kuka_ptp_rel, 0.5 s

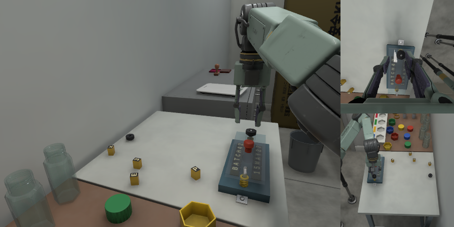R joints -81 108 57 131 54 100 10, 514 44 104, 0 0 -100, -93 -36 0, 39. Torso joints 475. Base. Camera 319 585 332, 62 -70 -36, -76 -65 -5

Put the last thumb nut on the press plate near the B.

PTP_REL {A1 5.11, A2 4.49, A3 12.68, A4 -19.80, A5 7.75, A6 -3.54, A7 -36.74}
GRIP(40.6)
